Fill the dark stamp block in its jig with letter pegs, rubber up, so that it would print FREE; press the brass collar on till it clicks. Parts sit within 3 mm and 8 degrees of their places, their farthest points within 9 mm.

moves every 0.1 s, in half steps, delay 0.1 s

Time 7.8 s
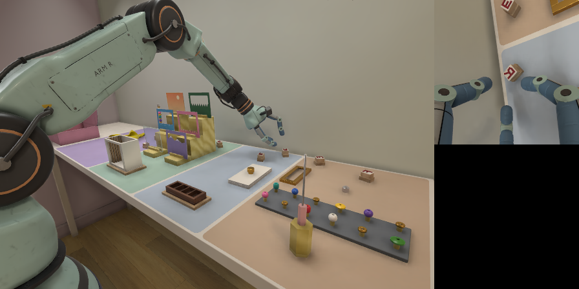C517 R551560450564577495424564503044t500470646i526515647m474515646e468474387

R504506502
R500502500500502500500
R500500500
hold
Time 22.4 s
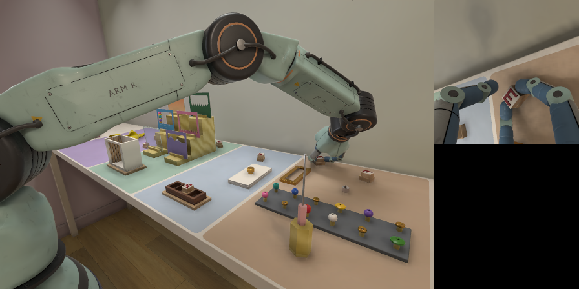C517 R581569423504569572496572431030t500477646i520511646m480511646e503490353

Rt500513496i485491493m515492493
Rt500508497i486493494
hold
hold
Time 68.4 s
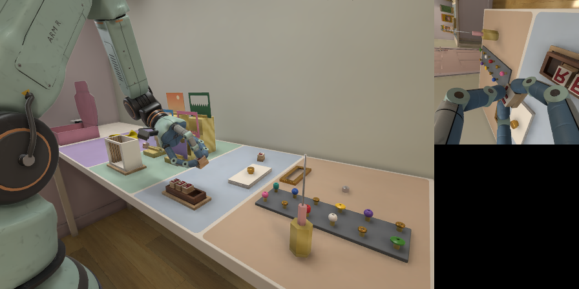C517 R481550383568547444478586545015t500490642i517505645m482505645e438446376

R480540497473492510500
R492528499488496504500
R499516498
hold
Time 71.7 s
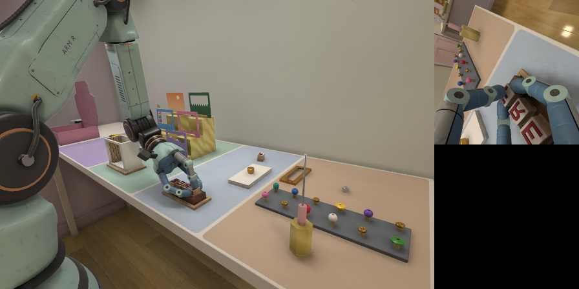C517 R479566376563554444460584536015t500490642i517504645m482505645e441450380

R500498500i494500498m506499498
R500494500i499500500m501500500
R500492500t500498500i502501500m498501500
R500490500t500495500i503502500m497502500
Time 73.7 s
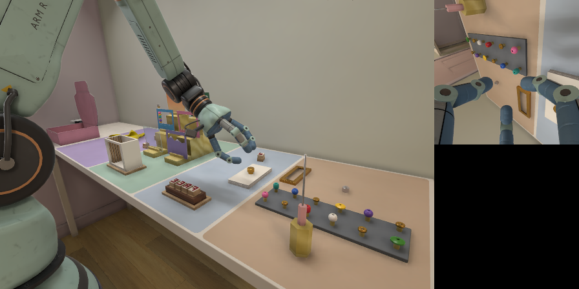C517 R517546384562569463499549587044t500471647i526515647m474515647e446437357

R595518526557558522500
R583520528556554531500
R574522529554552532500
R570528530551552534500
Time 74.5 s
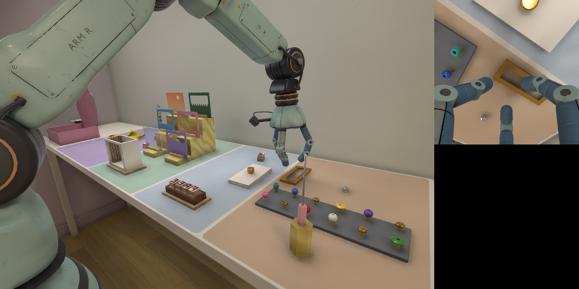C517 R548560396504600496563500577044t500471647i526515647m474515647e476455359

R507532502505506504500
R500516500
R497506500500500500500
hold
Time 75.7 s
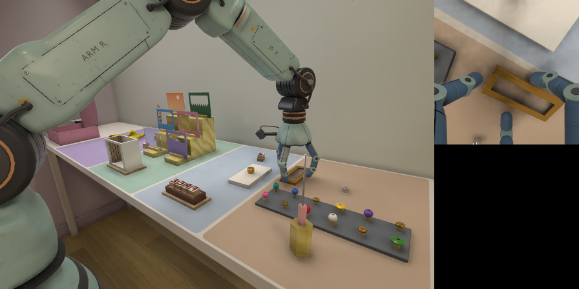C517 R550570397500600500566500575071t500456647i538522647m462522647e483463361

R500508500
hold
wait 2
Rt500512500i490494500m511494500
Ri489494500
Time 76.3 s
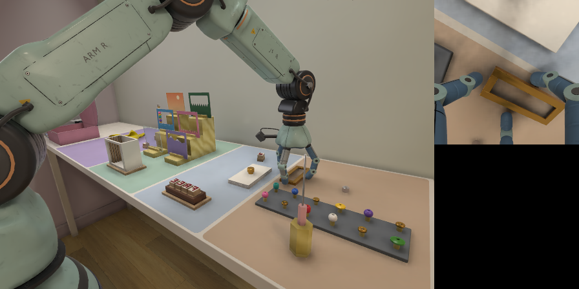C517 R550571397500600500566500575071t500456647i538522647m462522647e484464361

Rt500512500i489494500m511494500
Rt500512500i489494500m511494500
Rt500504499i494497498m506497498
Rt500504498i494497497m507496497
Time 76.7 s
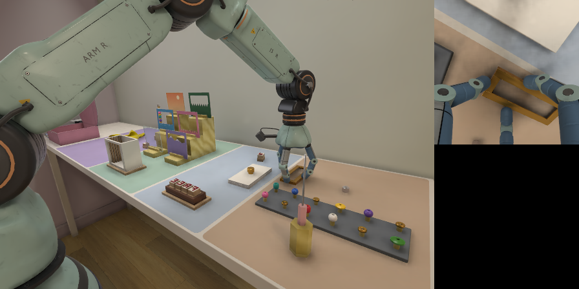C517 R550571397500600500566500575048t500470648i528516648m472516648e484463361

Rt500507497i490494496m511494496
Rt500508498i489495497
Rt500508498i488495497m512494497
Rt500507498i487494496m513494496
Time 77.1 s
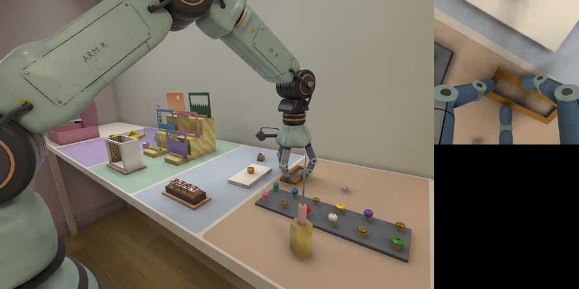C517 R550571397500600500566500575042t500474645i527514647m473514647e484463361

Rt500507498i486494495m514493495
R499496498t500508498i484493495m515493495
R499482498t500509497i483492494m516492494
R493460500508494501500t500510496i482492493m517492493
R478438501521484502500t500511496i481491493m519491493
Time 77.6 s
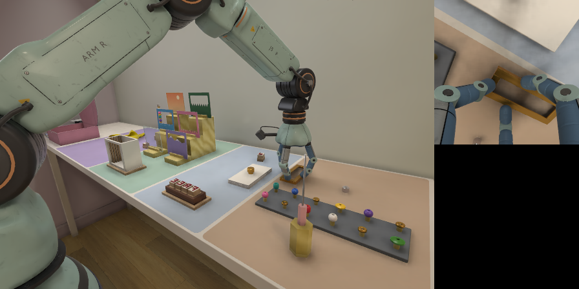C517 R549568397500600500566500575042t500474646i527514647m473514647e482461360

R458432501535472504500t500512496i480490492m520490492
R443440500548466504500
R434454499557464502500t500512495i479490491m521490491
R429460498560464500500
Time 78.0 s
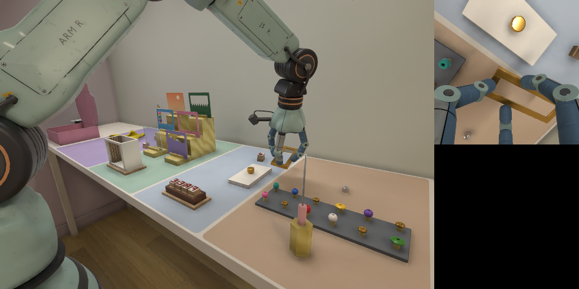C517 R539555398494596529549477584041t500475646i527513647m474513647e473447350

R425464496559466496500
R415466494558466491500
R406468485547462482500
R392472476528454471500
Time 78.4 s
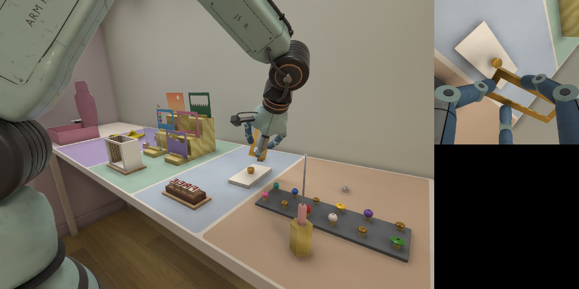C517 R522547398486576563525441577041t500475646i527513647m474513647e465439342

R389482468499448466500
R391494462470442463500
R400504457451440462500
R414510455445444464500
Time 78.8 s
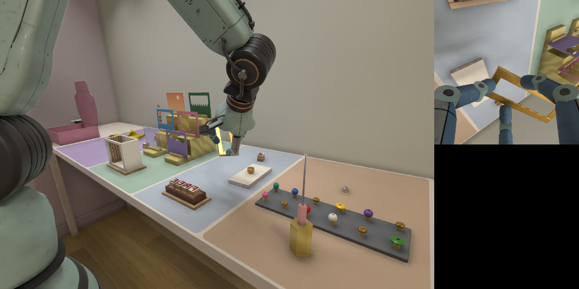C517 R498544390483584552478446581041t500475646i527513647m474513647e445430338

R425516456445444466500
R432522459444442469500
R448534467456450478500
R463552478469464486500
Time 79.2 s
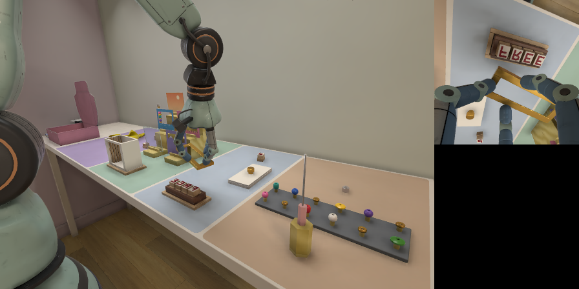C517 R484547380492599515439484578041t500475646i527513647m474513647e434427335

R478556487482480493500
R489540496
R497524500
hold
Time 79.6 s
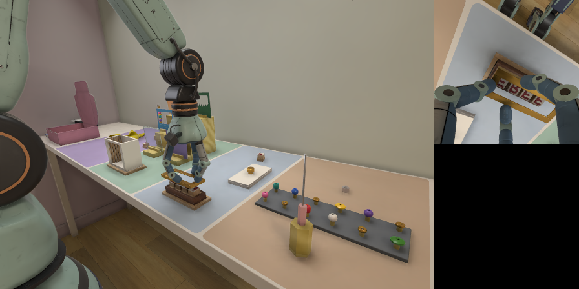C517 R479558377498600499426499567041t500475646i527514647m474513647e438429339

R500502500500498500500
hold
hold
R500502497504500499500
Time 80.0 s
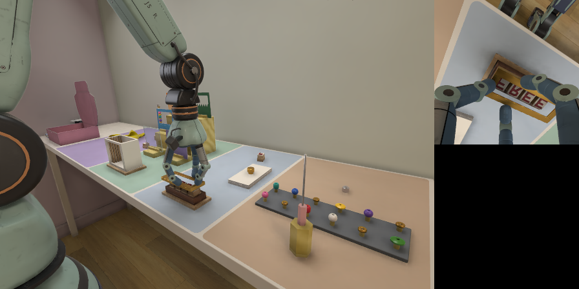C517 R479559377498600499425499566041t500475646i527514647m474513647e438429339

R500504497508500497500
R500506497512498496500
R500508497514498495500
R502510496512498493500
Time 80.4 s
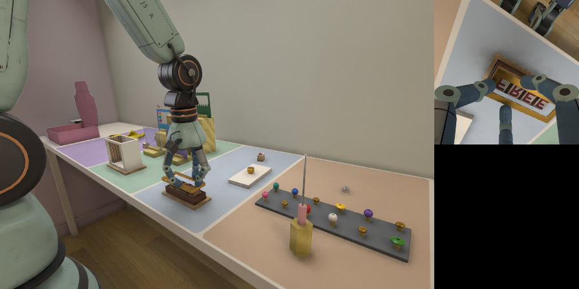C517 R479560376500600506424496565041t500475646i527513647m474513647e437428338

R502510496509498496500
R500508497506500498500
R500506500
R500504503
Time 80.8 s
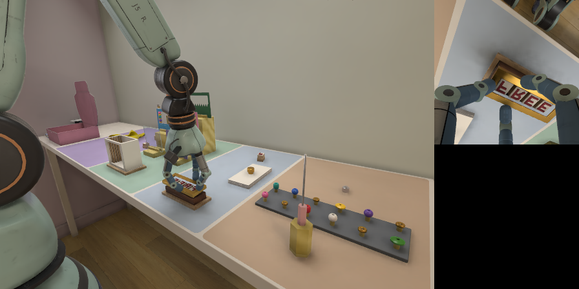C517 R479562376503599511424495565041t500475646i527513647m474513647e437428337

R499504506
R501504504498500501500
R501504504496500501500
R501502504491500504500
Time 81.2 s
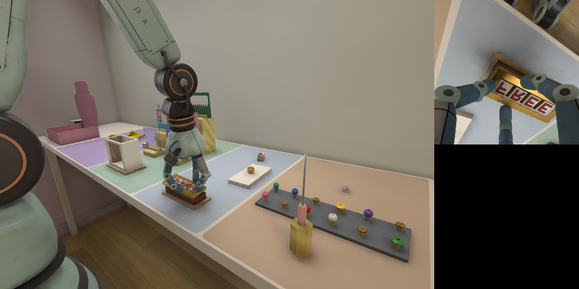C517 R479563377503599510424495565041t500475646i527513647m474513647e439429339

R500500503486500505500
R502500499486500505500
R502500496489500506500
R502500496
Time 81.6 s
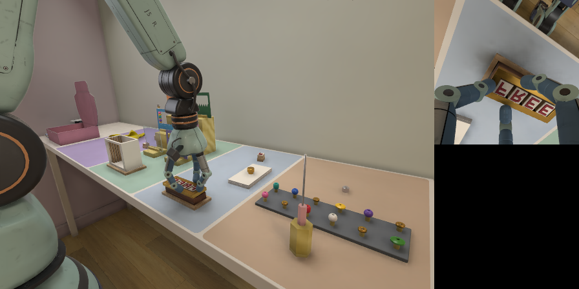C517 R479563376499600501424498565041t500475646i527513647m474513647e441430341

R499502496506500501500
R498504497513500498500
R498504494518500497500
hold
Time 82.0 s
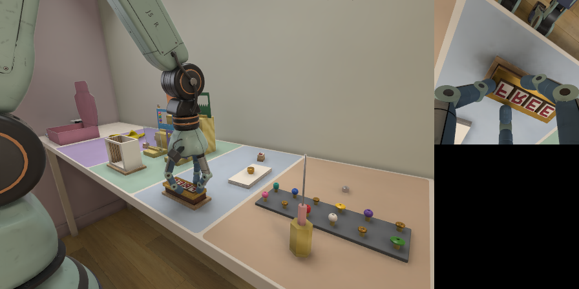C517 R479564376499600507424495565041t500475646i527514647m474513647e440429340

hold
hold
R500498503498500501500
R501496504494498502500
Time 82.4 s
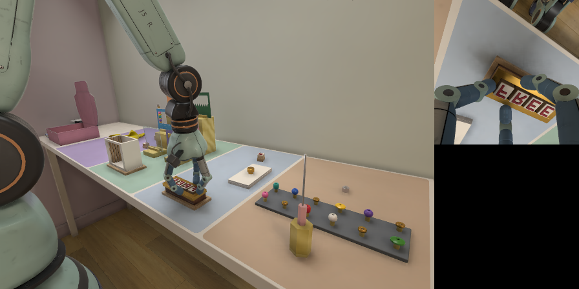C517 R479564376500600510424493565041t500475646i527514647m473513647e440429340

R501492504489498506500
R501490504488498507500
R502488503
R501488502
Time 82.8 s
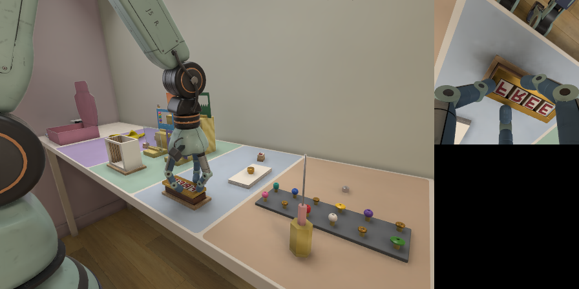C517 R479562376496600502423496564041t500475646i527514647m474513647e441430341

R500488500
R500492500
hold
hold
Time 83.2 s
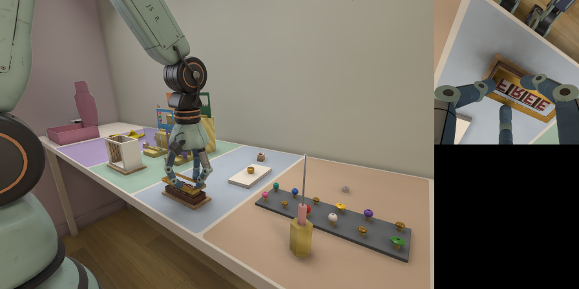C517 R479560376496600502423496564041t500475646i527514647m474513647e440429340

hold
R499502498505502496500
R496504495511502492500
R496506495513502490500
R498508494511502492500
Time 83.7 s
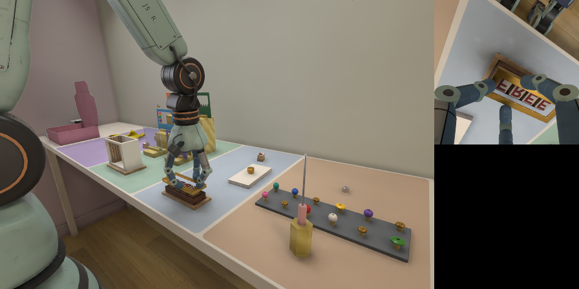C517 R479561376500600507424495565041t500475646i527514647m474513647e438429338

R500506497506500495500
R500506500
R500504503
R498504504
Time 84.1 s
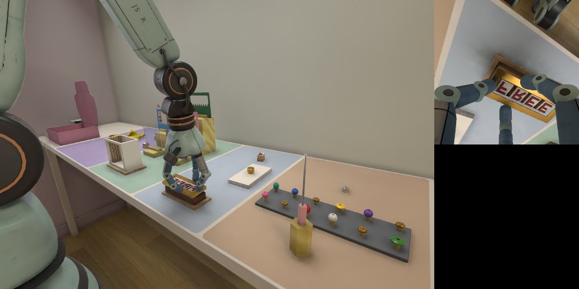C517 R479563376503599511424495565041t500475646i527514647m474513647e438429338

R500504503
R501504504498500501500
R501502504491500504500
R501502504485500506500
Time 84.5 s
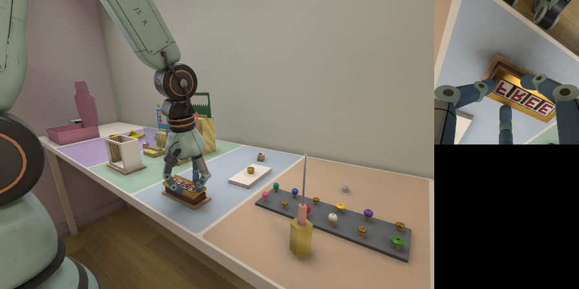C517 R479563376502599510424495565041t500475646i527514647m474514647e439429339

R503502500486500508500
R502500496490500507500
R501500494498500501500
R499500496506500498500
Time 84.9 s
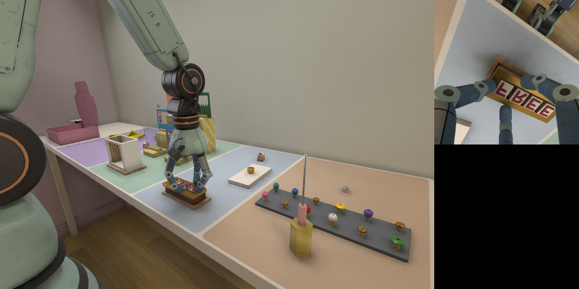C517 R479564376498600501424498565041t500475646i527514647m474514647e441430341

R496502495513500498500
R499506496518500497500
hold
hold
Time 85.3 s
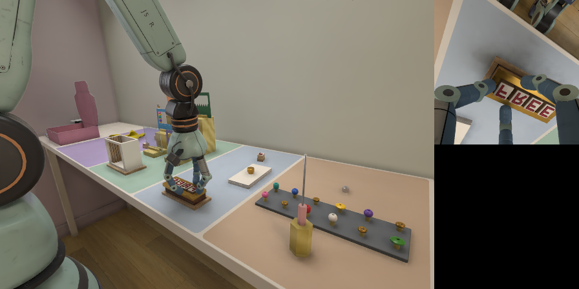C517 R479564375500599510424493565041t500475646i527514647m474514647e440429339

hold
R498498501497500502500
R500494503494500505500
R501492504490498507500
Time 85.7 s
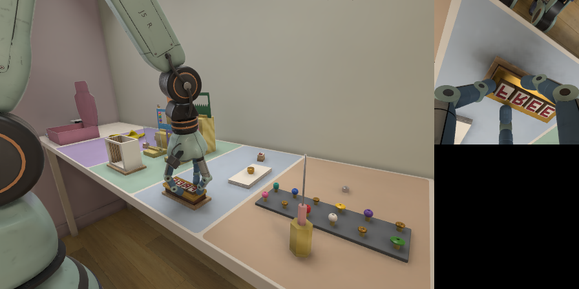C517 R479564376499600509424493565041t500475646i527514647m473514647e440430340

R504490505488498507500
R502488503491500504500
R500486500
R500488500
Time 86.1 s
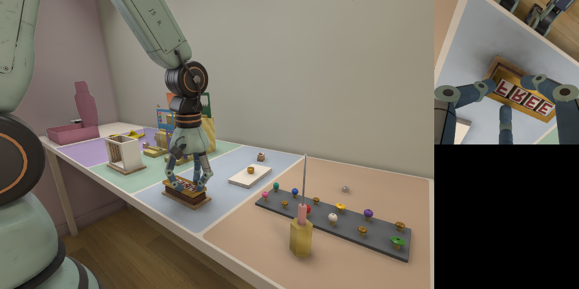C517 R479562376495600502424495565041t500475646i527514647m474514647e441430340

R500492500
hold
hold
hold
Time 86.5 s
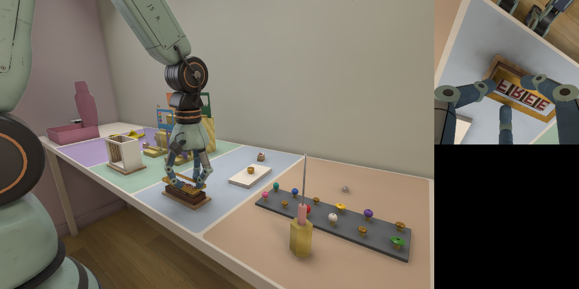C517 R479561376495600502424495565041t500475646i527514647m474514647e440430340

R499502498506500495500
R498504497513500490500
R498504497514502489500
R498506497511502492500
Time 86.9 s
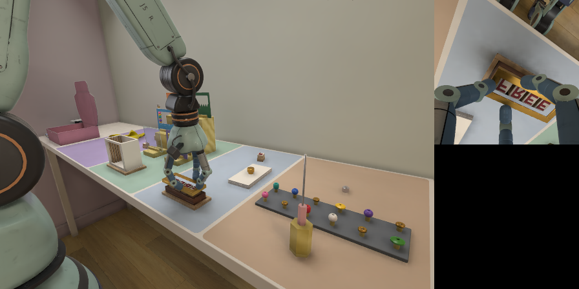C517 R479561376501600509424494565041t500475646i527514647m474514647e438429338

R499506498505500494500
R500504500
R500504503500500500500
R500504503
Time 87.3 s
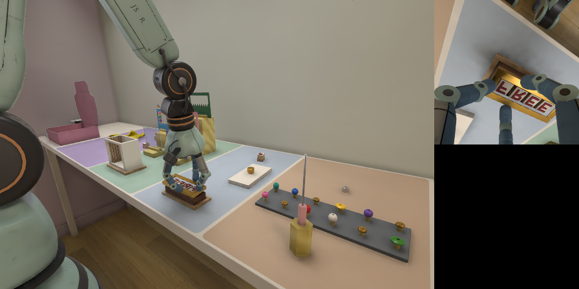C517 R479563376503599512424495565041t500475646i527514647m474514647e437428338

R501504504
R501504504498500501500
R501502504491500504500
R500502503485500506500
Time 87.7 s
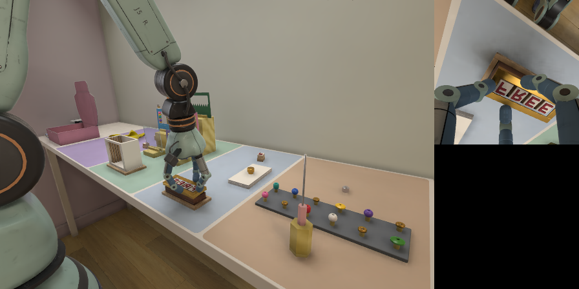C517 R479563377502600509424496565041t500475646i527514647m474514647e439429339

R502500499485500506500
R502500496489500506500
R502500496497500502500
R499502496504500499500
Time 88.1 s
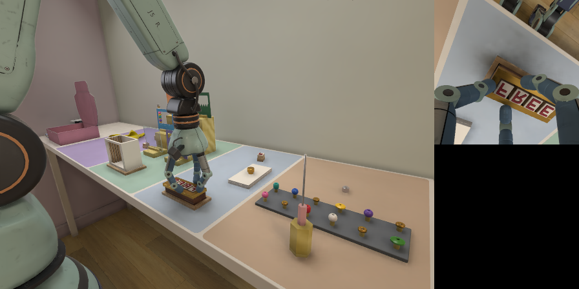C517 R479564376498600501424498565041t500475646i527514647m474514647e441430341

R496504495513500498500
R499504496518500497500
R500502497513500498500
R500502500504500499500
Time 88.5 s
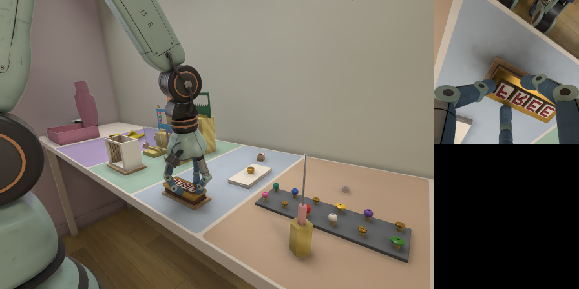C517 R479564375500599511424493565041t500475646i527514647m473514647e440429339

hold
R500500500
hold
hold
